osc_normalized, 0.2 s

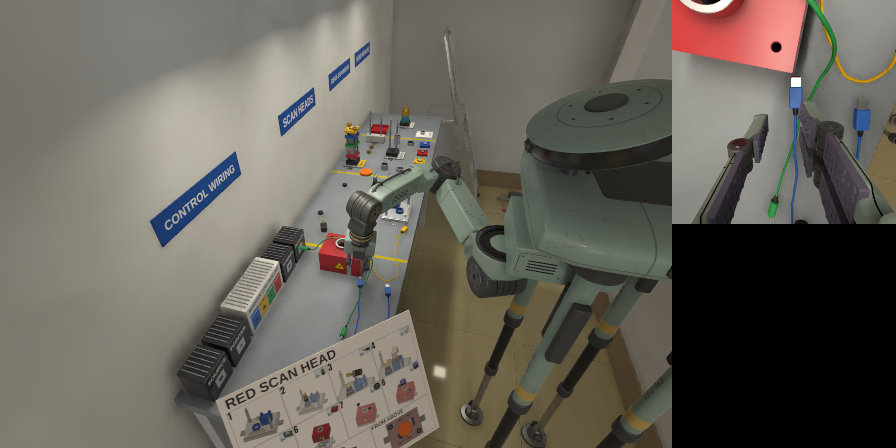R 591 -6 932, 11 -8 -99, -98 -19 -10, 30. Base. Camera 376 703 1672, 29 -74 -61, -95 -32 -5

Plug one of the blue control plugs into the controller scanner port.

[-0.038, -0.032, -0.099, -0.009, 0.094, 0.038, 0.50, 0.000, 0.000, 0.000]
